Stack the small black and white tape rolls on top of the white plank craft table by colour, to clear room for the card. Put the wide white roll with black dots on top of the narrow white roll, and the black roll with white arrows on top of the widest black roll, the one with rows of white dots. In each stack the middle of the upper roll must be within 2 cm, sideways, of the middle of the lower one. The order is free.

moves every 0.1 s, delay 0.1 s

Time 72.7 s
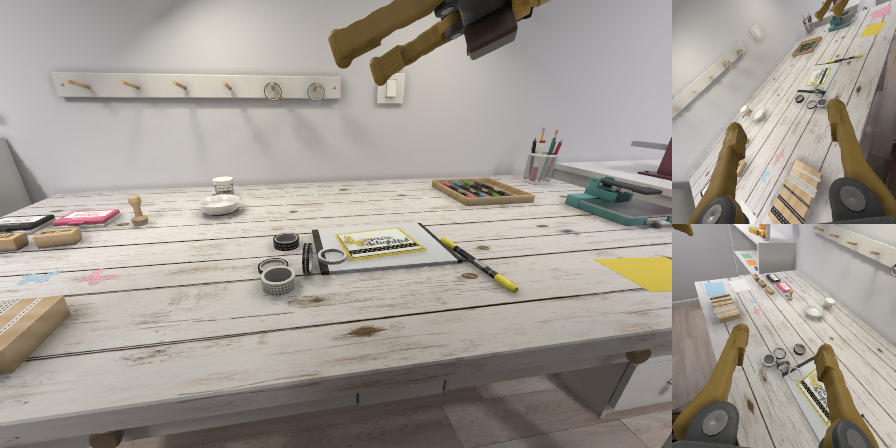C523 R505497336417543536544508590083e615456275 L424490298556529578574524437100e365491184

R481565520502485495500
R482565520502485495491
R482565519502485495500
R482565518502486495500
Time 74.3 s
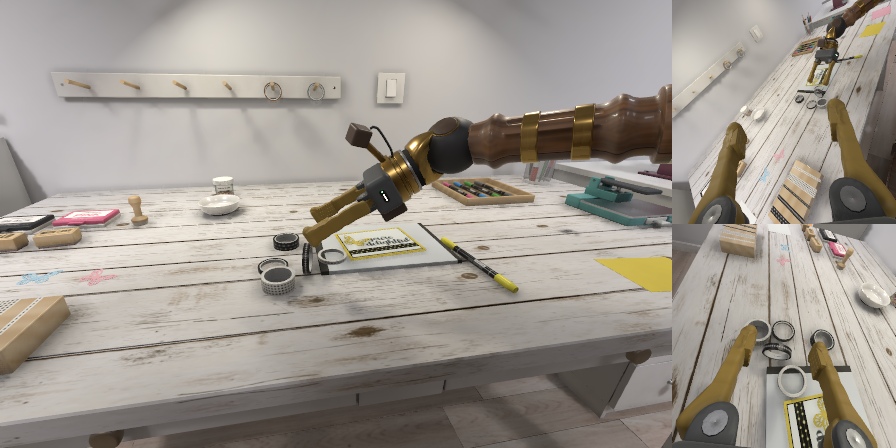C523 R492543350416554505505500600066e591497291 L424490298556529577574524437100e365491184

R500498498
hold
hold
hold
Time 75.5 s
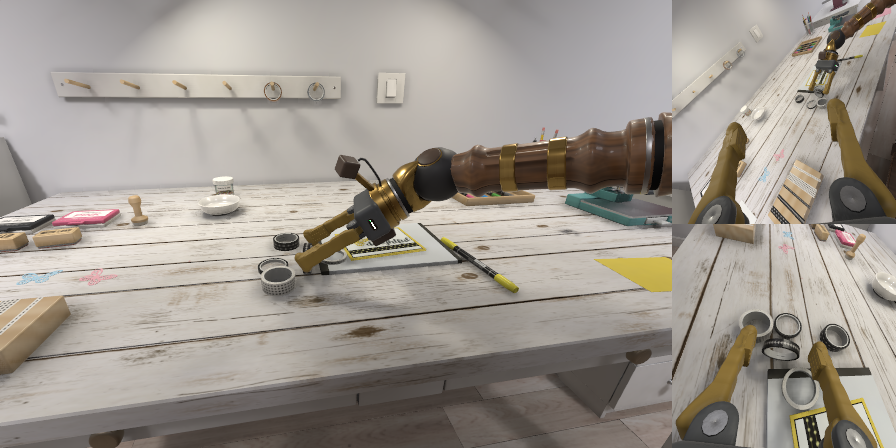C523 R489555350416555504505500600066e586504291 L424490298556529577574524437100e365491184

R499505498
hold
hold
R501499498500500499479
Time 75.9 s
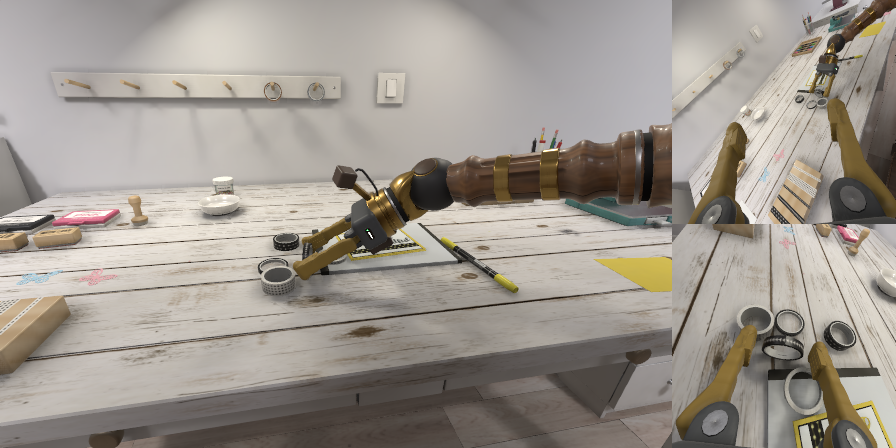C523 R488557350416555505505500600066e585505291 L424490298556529577574524437100e365491184

hold
hold
hold
hold
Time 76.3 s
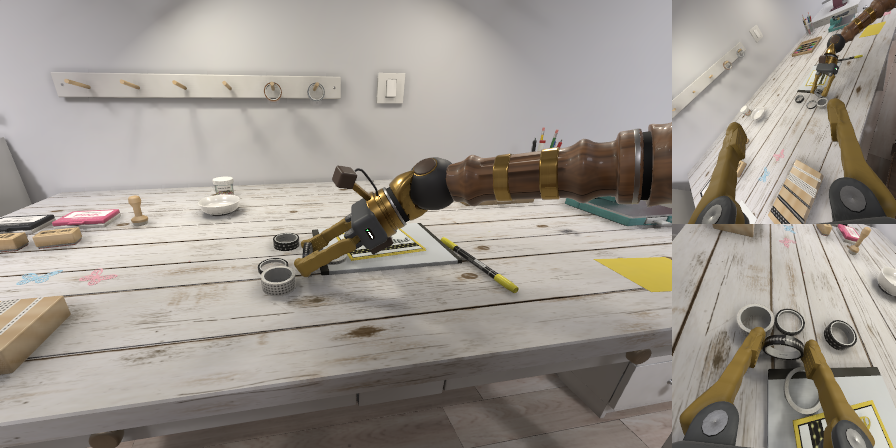C523 R488557350417555504505500600047e585504291 L424490298556529577574524437100e365491184

hold
R500497498502498499500
R500496497505496497500
R501493497508492493500
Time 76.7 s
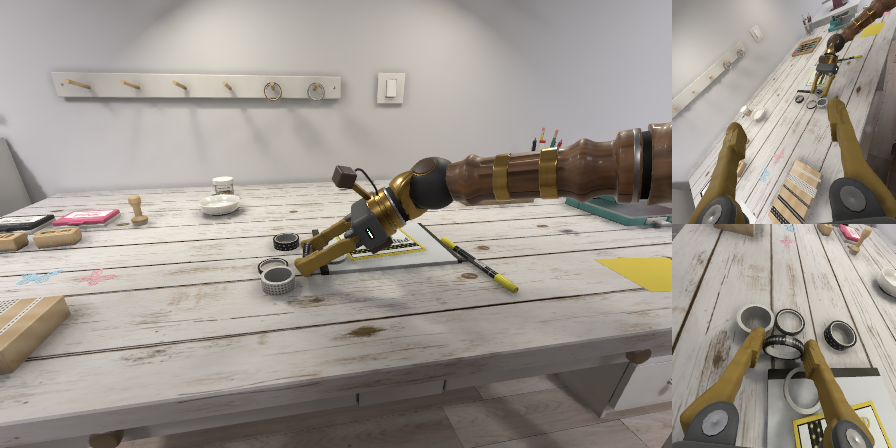C523 R488556350417556504503498600046e584504291 L424490298556529577574524437100e365491184

R501491498512489490500
R501488499514487488500
R501488499514485487500
R500487500514485487500
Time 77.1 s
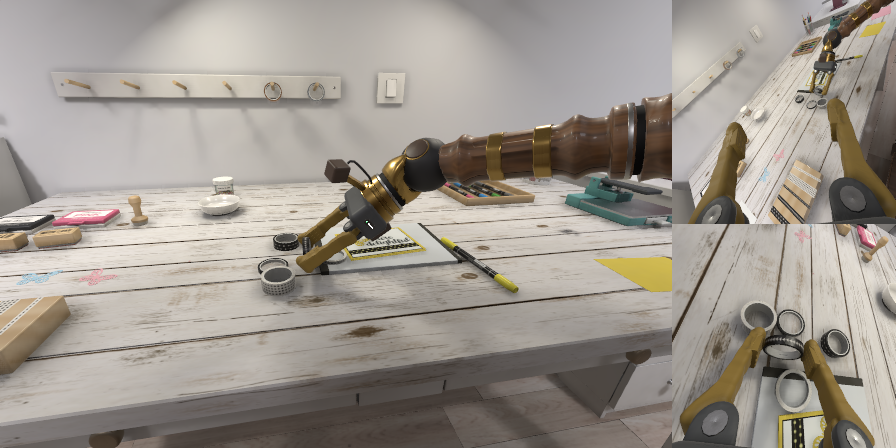C523 R488554350424565501488485598046e583498294 L424490298556529577574524437100e365491184

R500488501514485487500
R499488502515485487500
R499489503515485487500
R498489504515485487500
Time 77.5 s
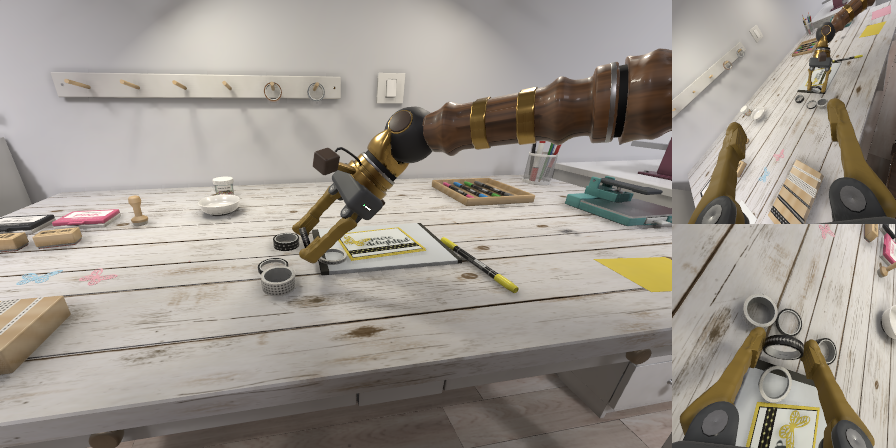C523 R488550351436577500465471589046e578491296 L424490298556529577574524437100e365491184

R498491505515485487500
R497492506515485487500
R496494507514486487500
R495495508514486488500
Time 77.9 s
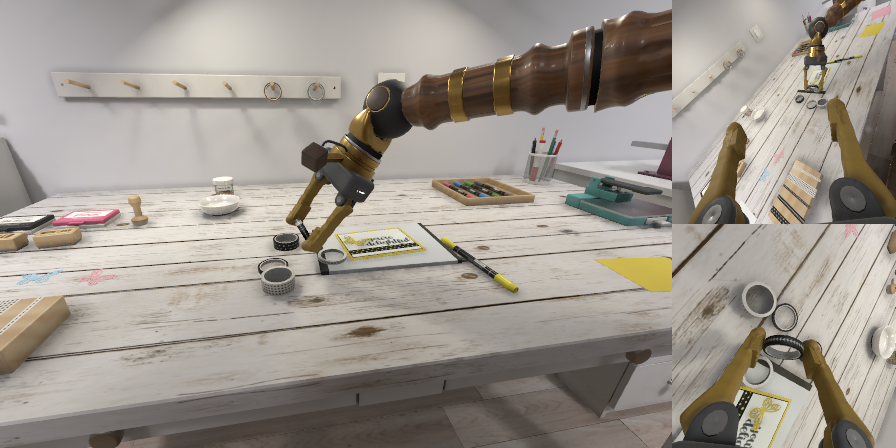C523 R487548354446584503448464578046e572486298 L424490298556529577574524437100e365491184

R496496509515486488500
R496497509515485487500
R496498508515485487500
R495499508515485487500
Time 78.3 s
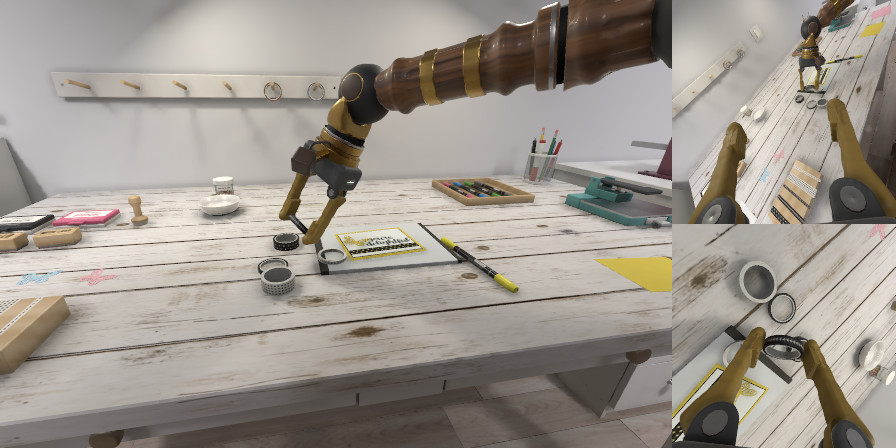C523 R485547358460591510428461558046e564482299 L424490298556529577574524437100e365491184

R496500508515485488500
R496501509515486488500
R496501509515486487500
R496501509515486487500
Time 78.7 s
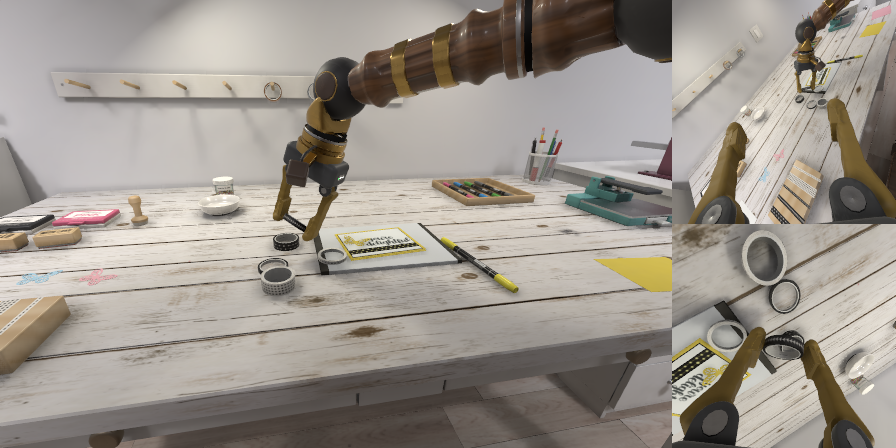C523 R483548362470593520415465539046e557480299 L424490298556529577574524437100e365491184

R496501508515485487500
R496502508515485488500
R495502507515485488500
R496503507515485488500
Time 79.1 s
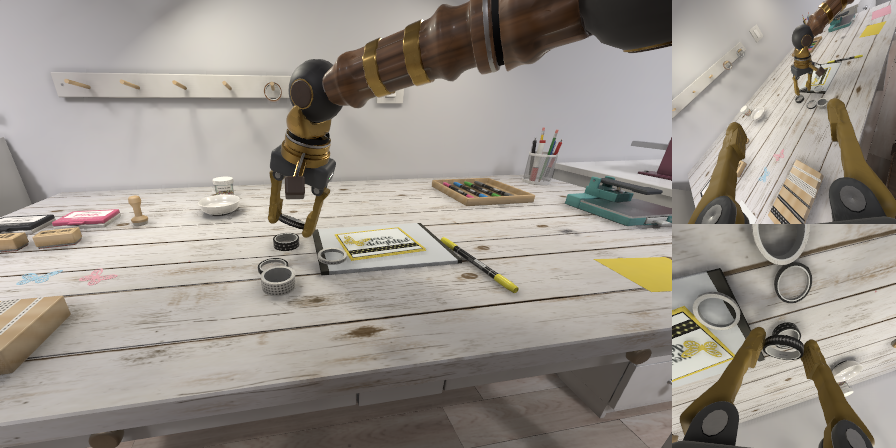C523 R481549366479593531405473517046e550479298 L424490298556529577574524437100e365491184

R496503507515485487500
R496504507515485487500
R497504507515486487500
R497505505515485488500
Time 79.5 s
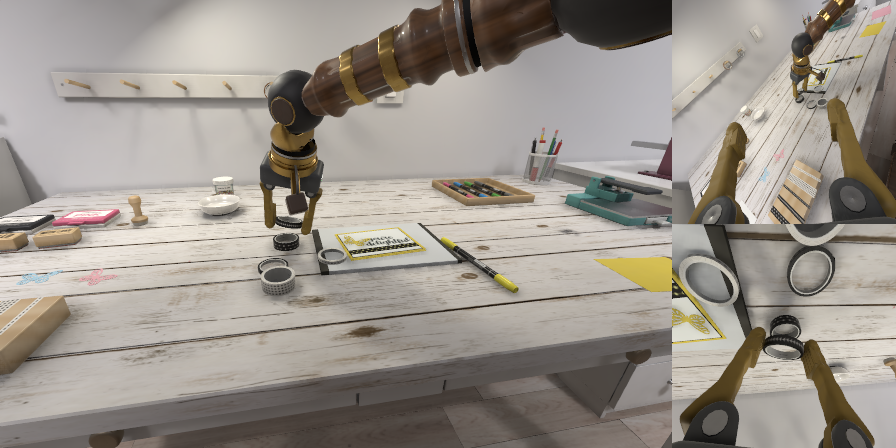C523 R480551370487589544401487497046e545479297 L424490298556529577574524437100e365491184

R498504504514486489500
R499503501512488490500
R500502500509491493500
hold
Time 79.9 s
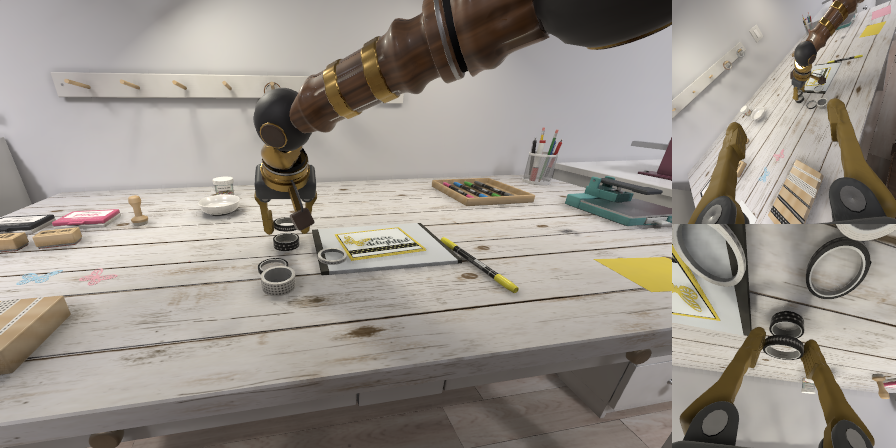C523 R479553372490584553402499482046e542479297 L424490298556529577574524437100e365491184

hold
hold
hold
R500501498500500499500
